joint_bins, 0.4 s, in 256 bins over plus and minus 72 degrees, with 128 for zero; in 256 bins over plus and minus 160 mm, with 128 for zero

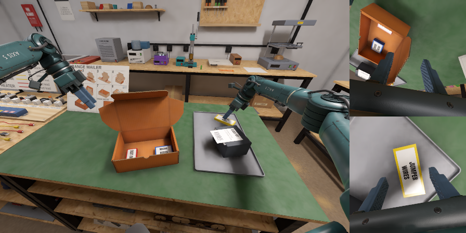R joints 89 47 -100 40 -66 68 133, 628 -458 64, 29 21 -93, 58 -82 0, 74. L joints 106 17 -112 30 -43 95 -64, 621 183 224, -8 -41 -91, 96 20 -17, 50. Torso joints 407. Base. Camera 114 -21 472, 79 -20 -58, -24 -97 0

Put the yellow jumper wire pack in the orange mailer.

119 119 130 114 131 124 121 172 128 129 128 130 128 127 129 116 128 128 128 128
